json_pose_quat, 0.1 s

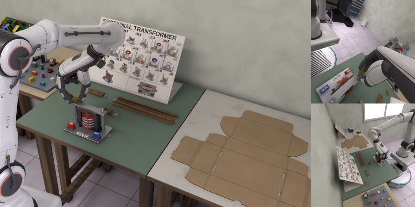R 495 5 131, 0 0 -100, -31 95 0, 17, tips 22 48 177, 34 85 178, 9 88 178, -14 57 94, -30 56 84. Base. Camera -438 -604 899, 77 24 -58, 33 -94 5
{"arm": {"position": [0.495, 0.005, 0.131], "rotation": [0.002, 0.156, -0.988, -0.002], "gripper": 0.017, "thumb": [0.022, 0.048, 0.177], "index": [0.034, 0.085, 0.178], "middle": [0.009, 0.088, 0.178], "ring": [-0.014, 0.057, 0.094], "little": [-0.030, 0.056, 0.084]}, "base": [0.000, 0.000, 0.000]}

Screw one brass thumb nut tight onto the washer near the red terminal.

{"arm": {"position": [0.495, 0.005, 0.130], "gripper": 0.000, "thumb": [0.023, 0.066, 0.171], "index": [0.032, 0.077, 0.175], "middle": [0.008, 0.078, 0.174], "ring": [-0.014, 0.057, 0.090], "little": [-0.030, 0.056, 0.081]}}
